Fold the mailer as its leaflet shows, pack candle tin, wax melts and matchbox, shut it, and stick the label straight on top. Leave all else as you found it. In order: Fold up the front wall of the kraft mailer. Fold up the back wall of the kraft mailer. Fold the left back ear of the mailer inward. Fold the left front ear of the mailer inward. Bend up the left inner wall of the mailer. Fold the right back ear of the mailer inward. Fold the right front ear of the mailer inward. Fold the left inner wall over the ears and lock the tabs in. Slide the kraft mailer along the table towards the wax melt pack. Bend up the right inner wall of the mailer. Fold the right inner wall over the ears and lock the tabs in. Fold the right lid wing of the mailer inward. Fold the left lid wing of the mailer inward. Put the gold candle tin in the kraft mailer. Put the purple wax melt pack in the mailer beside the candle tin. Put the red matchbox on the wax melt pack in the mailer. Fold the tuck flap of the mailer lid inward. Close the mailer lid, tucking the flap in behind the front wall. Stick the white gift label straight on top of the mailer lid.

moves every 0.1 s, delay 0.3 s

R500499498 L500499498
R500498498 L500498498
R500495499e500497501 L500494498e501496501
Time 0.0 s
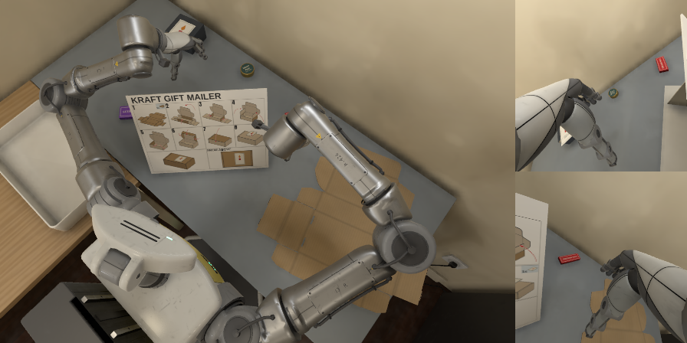C569 R528705353500600500567500574104t509490633i525612635m507613635r489613631e572661271 L443698418500600500433500426104t509510633i525388635m506387635r489387631e351694385

R500490499e500492501 L500489499e501491501
R500485498e500486501 L500484499e501486501
R500481498e500482501 L500481498e501483501
R500476498e500479501 L500476498e502479501
R500472498e499477501 L500473498e502476501
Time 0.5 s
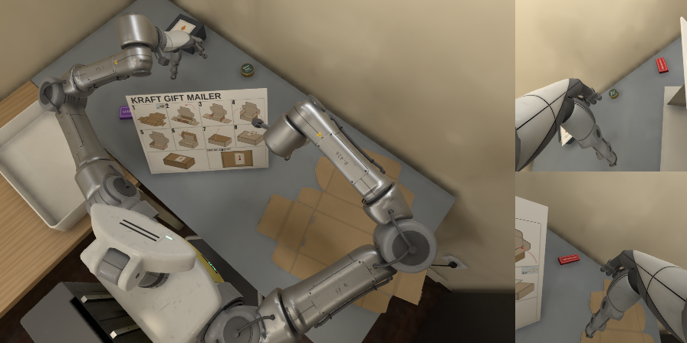C569 R528704353500600500567500574104t509490633i525612635m507613635r489613631e572659271 L444697418500600500433500426104t509510633i525388635m506387635r489387631e351692385

R500473498e499478501 L499473498e502477501
R500477499e500480501 L499476498e502479501
R500477499e500479501 L500476499e502479501
R500477499e500478501 L500476499e502478501
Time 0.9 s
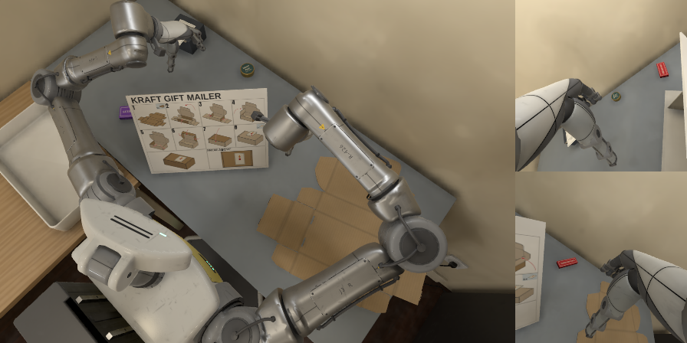C569 R528696352500600500567500574104t509490633i525612635m507613635r489613631e572650271 L444689418500600500433500426104t509510633i525388635m506387635r489387631e352683386

R500476498e500478501 L500476498e502478501
R500476498e500479501 L500477498e501478501
R500478498e500480501 L500478498e501479501
R500478499e500480501 L500477498e502480501
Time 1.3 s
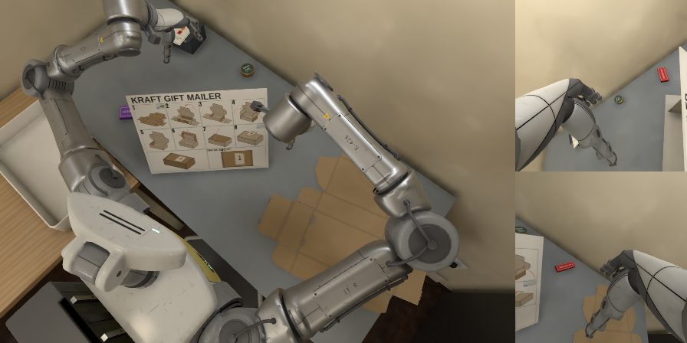C569 R528684353500600500567500574104t509490633i525612635m507613635r489613631e572641271 L443677418500600500433500426104t509510633i525388635m506387635r489387631e352674386

R500478499e500480501 L500477498e502480501
R500478498e500480501 L500478499e502480501
R500478498e500480501 L500478498e501480501
R500478498e500480501 L500478498e501480501
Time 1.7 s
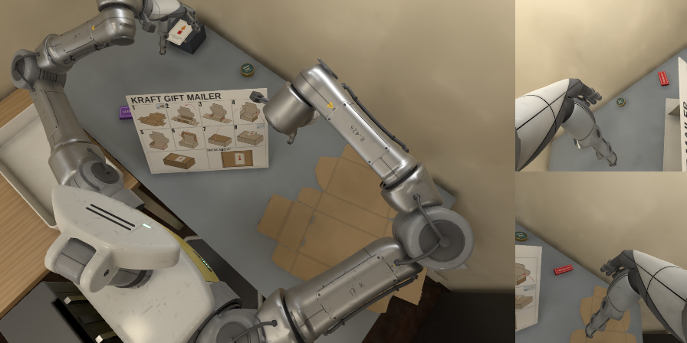C569 R528675353500600500567500574104t509490633i525612635m507613635r489613631e572632271 L443668418500600500433500426104t509510633i525388635m506387635r489387631e352664386

R500477498e500479501 L500477498e502479501
R500477498e500479501 L499476498e501479501
R500477498e500479501 L499476498e501478501
R500478498e500480501 L500478498e501479501
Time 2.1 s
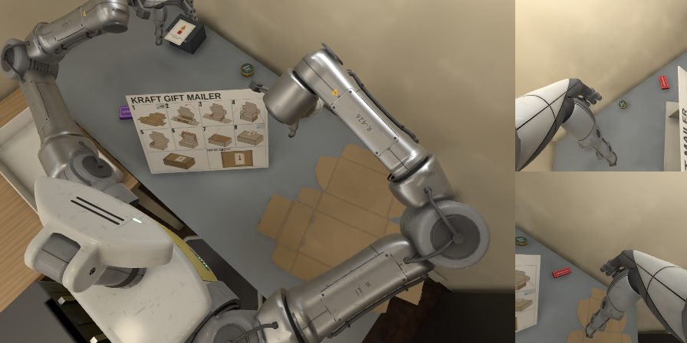C569 R528668353500600500567500574104t509490633i525612635m507613635r489613631e572623271 L444661418500600500433500426104t509510633i525388635m506387635r489387631e352656386

R500478498e500480501 L500478499e502480501
R500478499e500480501 L500478498e502480501
R500478499e500480501 L500477498e502480501
R500478498e500480501 L500478498e502480501
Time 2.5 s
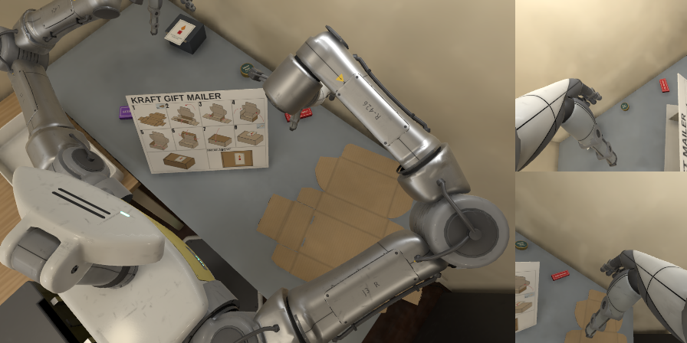C569 R528657352500600500567500574104t509490633i525612635m507613635r489613631e572614271 L443650418500600500433500426104t509510633i525388635m506387635r489387631e352646386

R500478498e500480501 L500477498e502480501
R500479498e500480501 L500478498e501480501
R500481498e500482501 L500481498e501482501
R500485498e501485501 L500486498e500486500
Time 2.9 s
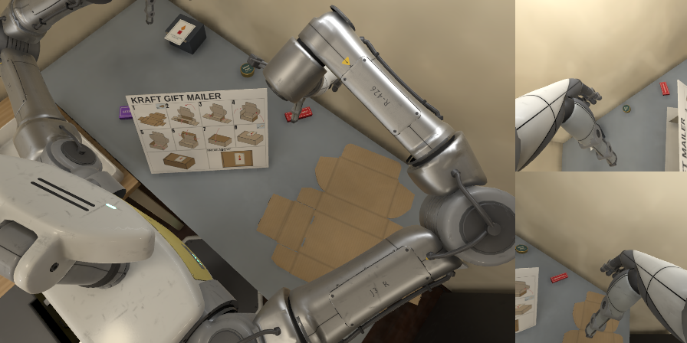C569 R528649353500600500567500574104t509490633i525612635m507613635r489613631e572605271 L443642418500600500433500426104t509510633i525388635m506387635r489387631e352638386

R500491498e501491501 L500491498e501491500
L500495498
R500499498
hold
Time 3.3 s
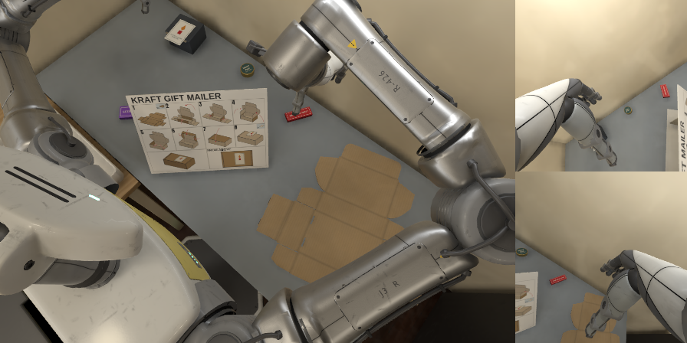C569 R528641353500600500567500574104t509490633i525612635m507613635r489613631e572597271 L444634418500600500433500426104t509510633i525388635m506387635r489387631e351630385

hold
L499498498
hold
B498496502
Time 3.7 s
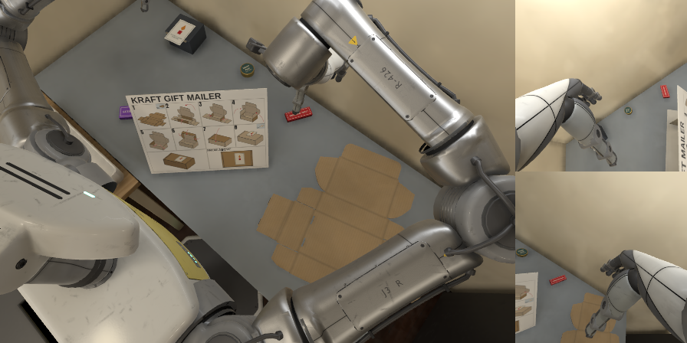C569 R528640353500600500567500574104t509490633i525612635m507613635r489613631e572596271 L444634418500600500433500426104t509510633i525388635m506387635r489387631e351629385

B494489505
B489480509
B485472512
B481464515
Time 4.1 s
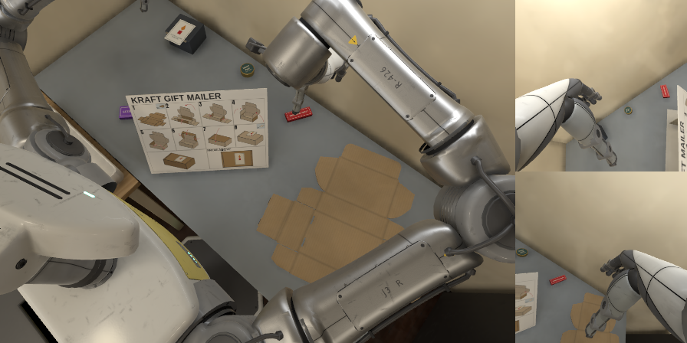C569 R528640353500600500567500574104t509490633i525612635m507613635r489613631e572596271 L443634417500600499433500426104t509510633i525388635m506387635r489387631e351629385

B477457518
B474450521
B472445523
B470441525
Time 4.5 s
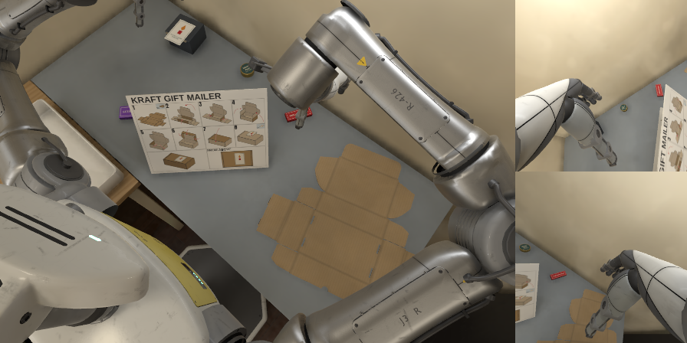C569 R529640342500600500564500577104t509490633i525612635m507613635r489613631e576596263 L442633404500600500436500423104t509510633i525388635m506387635r489387631e351628371

B468438526
B467436527
B466435528
B466435528
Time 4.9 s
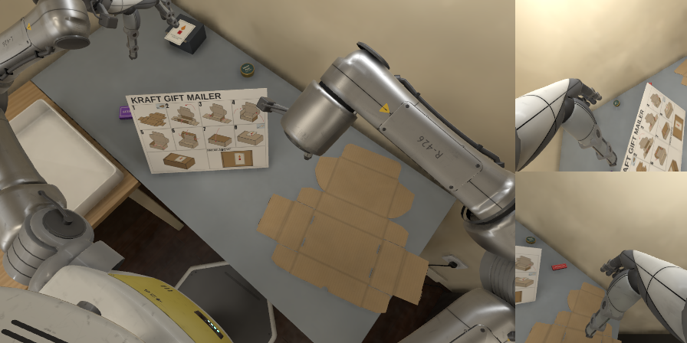C569 R532640325500600500559500581104t509490633i525612635m507613635r489613631e583596250 L441634380500600500441500419104t509510633i525388635m506387635r489387631e352629342

B467436527
B469439526
B471443524
B473447522
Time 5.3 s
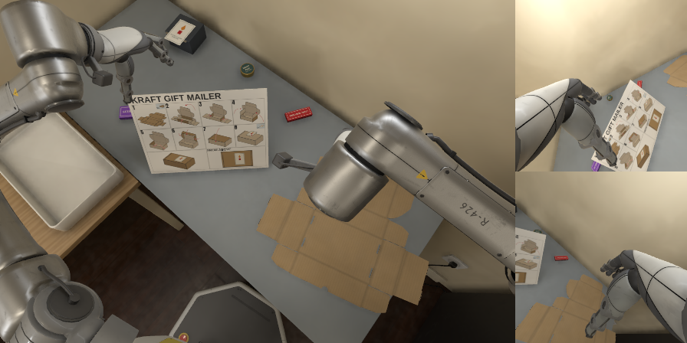C569 R537640304500600500552500585104t509490633i525612635m507613635r489613631e594596234 L441633352500600500448500415104t509510633i525388635m506387635r489387631e356629307

B475453520
B478460518
B482467514
B487474511
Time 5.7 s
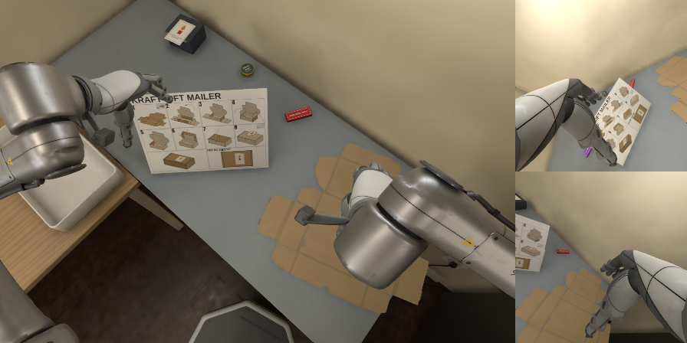C569 R543640286500600500546500589104t509490633i525612635m507613635r489613631e604596220 L444633328500600500454500411104t509510633i525388635m506387635r489387631e362629277

B491483507
B496492504
hold
hold
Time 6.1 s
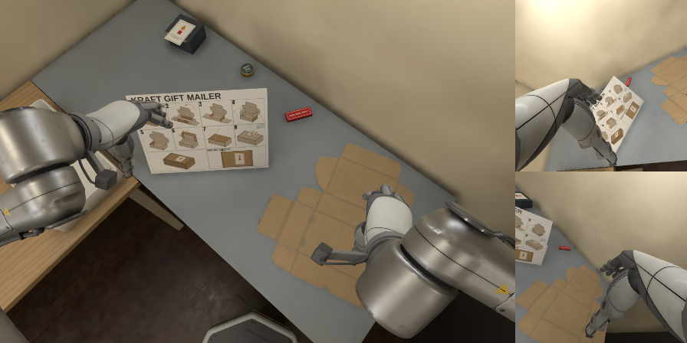C569 R546640276500600500543500590104t509490633i525612635m507613635r489613631e611596212 L446633314500600500457500410104t509510633i525388635m506387635r489387631e366629258

hold
hold
L502497495
hold
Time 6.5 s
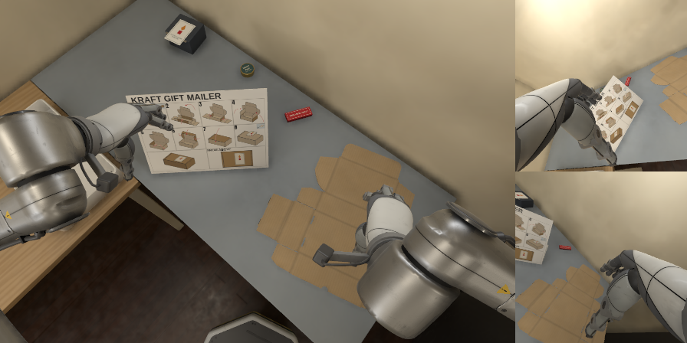C569 R546640277500600500542500591104t509490633i525612635m507613635r489613631e612596211 L446634314500600500458500409104t509510633i525388635m506387635r489387631e367629256

hold
hold
hold
hold
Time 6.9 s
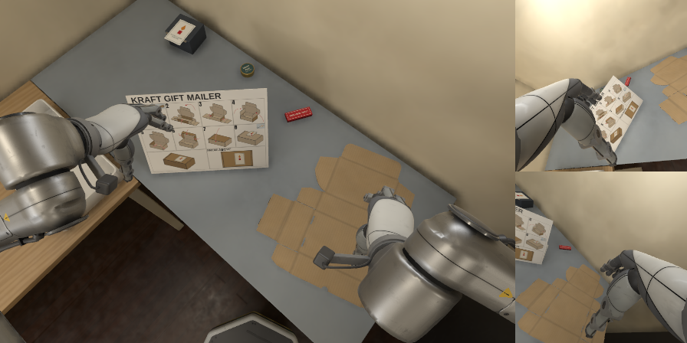C569 R546640276500600500542500591104t509490633i525612635m507613635r489613631e612596211 L446633313500600500458500409104t509510633i525388635m506387635r489387631e367629256

hold
Li498500500m499510500r500504501
Li495500500m499537491r499525499
Li493500500m499558467r499561478
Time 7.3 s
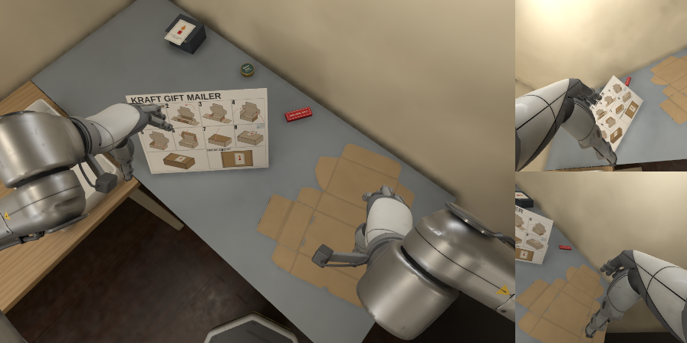C569 R546640276500600500542500591104t509490633i525612635m507613635r489613631e612596211 L446633314500600500458500409104t509510633i525388635m506387635r489387631e367629255

Li494500500m501550450r500563450
Lr502538444
Lm501507478
Lm501502492r501499488
